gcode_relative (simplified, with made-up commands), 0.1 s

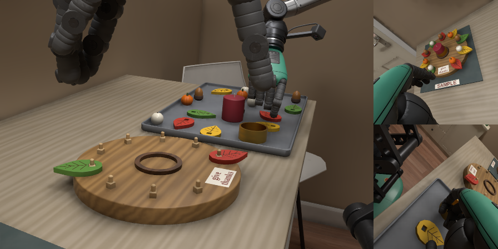R 278 -292 37, 0 0 -100, 6 100 0, 31, tips 16 15 107, 16 79 108, 6 44 74, -10 40 66, -22 39 59. L 440 269 232, 0 0 -100, -100 0 0, 96, tips 15 12 123, 21 -106 124, 4 -106 125, -13 -107 122, -28 -104 102. Base. Camera 416 530 282, 4 -95 -32, -100 -7 6

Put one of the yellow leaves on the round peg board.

T1 G91 G1 X0.0 Y-0.1 Z-0.6 A-0.1 B0.0 C0.4 S31.3
